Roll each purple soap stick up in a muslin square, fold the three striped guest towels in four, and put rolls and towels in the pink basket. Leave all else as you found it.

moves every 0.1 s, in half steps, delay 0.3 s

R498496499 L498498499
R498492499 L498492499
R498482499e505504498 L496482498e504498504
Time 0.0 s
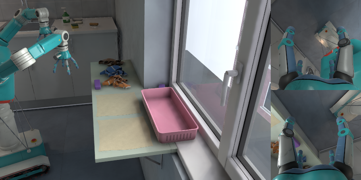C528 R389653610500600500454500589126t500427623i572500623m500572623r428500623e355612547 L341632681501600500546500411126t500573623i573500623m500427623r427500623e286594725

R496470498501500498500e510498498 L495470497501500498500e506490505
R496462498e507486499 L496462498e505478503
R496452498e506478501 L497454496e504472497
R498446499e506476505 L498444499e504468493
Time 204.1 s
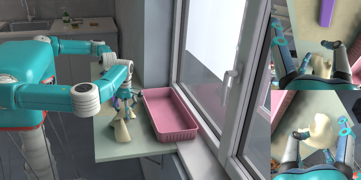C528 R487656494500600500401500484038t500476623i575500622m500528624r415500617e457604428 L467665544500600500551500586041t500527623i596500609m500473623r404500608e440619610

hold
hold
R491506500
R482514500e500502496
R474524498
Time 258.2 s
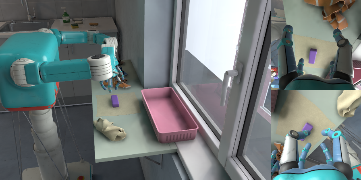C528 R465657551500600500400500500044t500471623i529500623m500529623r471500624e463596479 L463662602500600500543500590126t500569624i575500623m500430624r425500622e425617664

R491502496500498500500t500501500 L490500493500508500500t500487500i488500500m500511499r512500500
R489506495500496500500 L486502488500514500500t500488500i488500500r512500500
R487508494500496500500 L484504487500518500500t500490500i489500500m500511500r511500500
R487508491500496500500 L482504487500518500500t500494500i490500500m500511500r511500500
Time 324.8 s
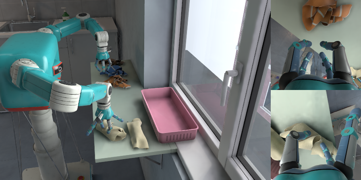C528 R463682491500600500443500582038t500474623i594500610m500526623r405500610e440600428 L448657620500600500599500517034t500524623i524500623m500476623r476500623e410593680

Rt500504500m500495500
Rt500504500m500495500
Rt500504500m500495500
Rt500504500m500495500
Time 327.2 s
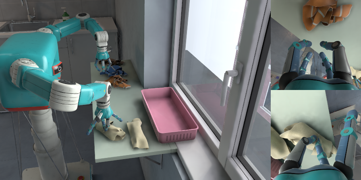C528 R462682492500600500443500582000t500495625i589500615m500502626r410500614e440600428 L448657620500600500599500517034t500524623i524500623m500476623r476500623e410593680

Rr502500501
Ri498500501r505500503
Ri500500499r506500503
Ri501500500
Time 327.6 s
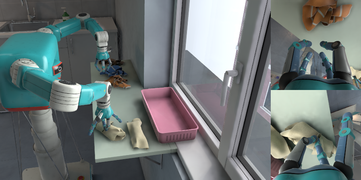C528 R463681492501600500443500582000t500495625i585500618m500502626r415500617e440600428 L448657620500600500599500517034t500524623i524500623m500476623r476500623e410593680

R499492502i498500501r504500502
R501484503i495500503r504500502
R504474506i496500502r504500502
R504466509i497500502
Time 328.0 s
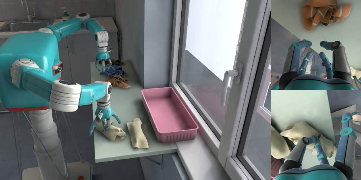C528 R463681492501600500443500582000t500495625i584500618m500502626r421500620e440600428 L448657619500600500599500517034t500524623i524500623m500476623r476500623e410593680

R505464512i498500501
R506468514i498500501
R508474520i499500500
R510478525i499500500
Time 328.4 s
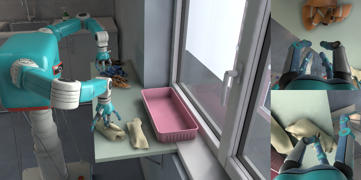C528 R464674494501600500443500582000t500495625i580500620m500502626r424500622e441597429 L448657620500600500599500517034t500524623i524500623m500476623r476500623e410593680

R511484528i499500500
R512488530i498500501
R511490532i498500501
R510490534
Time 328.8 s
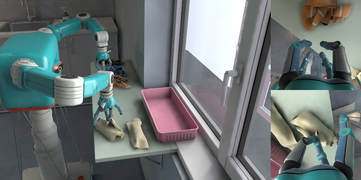C528 R466670499501600500443500582000t500495625i578500621m500502626r425500622e444596433 L448657620500600500599500517034t500524623i524500623m500476623r476500623e410593680

R510492534
R510496534
R507498535
R505502534
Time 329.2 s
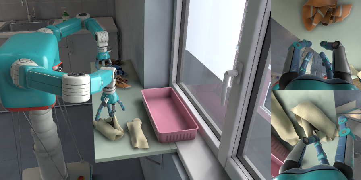C528 R469669507501600500443500582000t500495625i576500622m500502626r425500622e449597439 L448657620500600500599500517034t500524623i524500623m500476623r476500623e410593680

R503504535
R501506534e519502534
R500506536
R500506536
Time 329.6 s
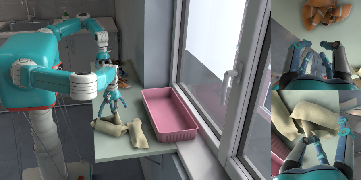C528 R471670515500600500443500582000t500495625i576500622m500502626r425500622e454599446 L448657620500600500599500517034t500524623i524500623m500476623r476500623e410593680

R498508535
R499508533
R499504529
R498502521
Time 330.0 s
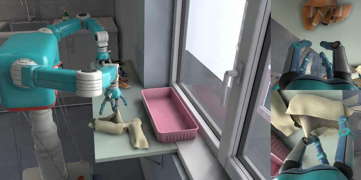C528 R471672522501600500443500582000t500495625i576500622m500502626r425500622e457601453 L448657620500600500599500517034t500524623i524500623m500476623r476500623e410593680

R498500513
hold
hold
R500498504
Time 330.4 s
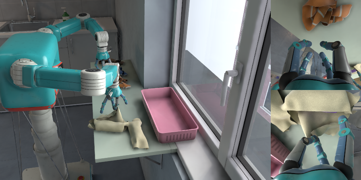C528 R471673527501600500443500582000t500495625i576500622m500502626r425500622e459602458 L448657620500600500599500517034t500524623i524500623m500476623r476500623e410593680

R501498512
R499496520
R499496524
R501496525
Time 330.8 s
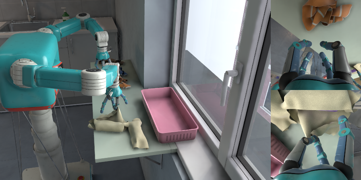C528 R471673529501600500443500582000t500495625i576500622m500502626r425500622e460602459 L448657619500600500599500517034t500524623i524500623m500476623r476500623e410593680

R501496525
R501494521
R501490516
R500486509
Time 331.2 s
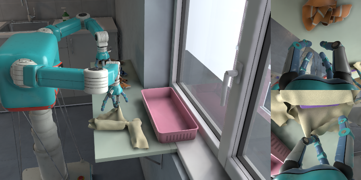C528 R472673534500600500443500582000t500495625i576500622m500502626r425500622e461603464 L448657620500600500599500517034t500524623i524500623m500476623r476500623e410593680

R501482503
R500478496
R499476493
R500474491
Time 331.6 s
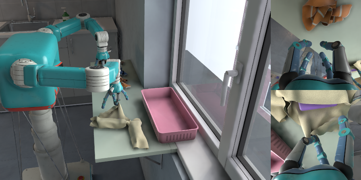C528 R472671536500600500443500582000t500495625i576500622m500502626r425500622e462603466 L448657620500600500599500517034t500524623i524500623m500476623r476500623e410593680

R501474489
R501474489
R500474491
R500474491
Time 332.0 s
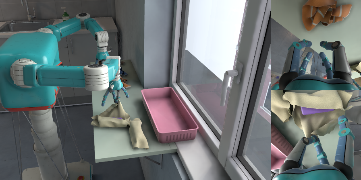C528 R472666534501600500443500582000t500495625i576500622m500502626r425500622e461599464 L448657620500600500599500517034t500524623i524500623m500476623r476500623e410593680

R500472491
R500472491
R499472493e496478496
R499472493e496478496
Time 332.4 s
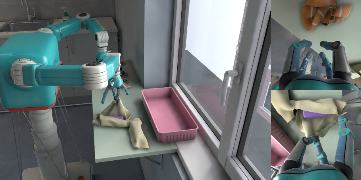C528 R473661532501600500443500582000t500495625i576500622m500502626r425500622e460597461 L448657620500600500599500517034t500524623i524500623m500476623r476500623e410593680

R500472491
R500474491
R499474493
R498472495
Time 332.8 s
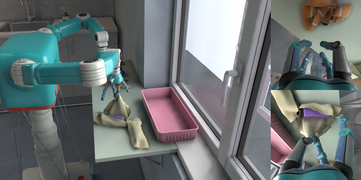C528 R473655531501600500443500582000t500495625i576500622m500502626r425500622e459592460 L448657620500600500599500517034t500524623i524500623m500476623r476500623e410593680

R498472495
R500472496
R499472497
R498472499
